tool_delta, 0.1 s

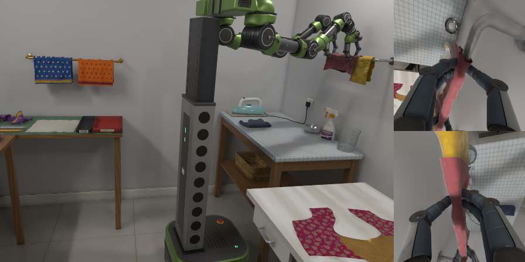R 944 56 1888, 20 98 5, -95 20 -22, 12, tips 0 -21 145, 12 9 148, -12 8 149. L 899 56 2088, 20 98 4, 89 -20 42, 13, tips 0 19 146, 12 -9 149, -12 -13 149. Base. Camera 1478, 2 30 96, 100 -6 0

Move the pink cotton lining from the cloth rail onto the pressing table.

R500496494501500500488t500511496i500488495m500488494 L500503494499500500487t500490497i500511495m500512495 B500500500
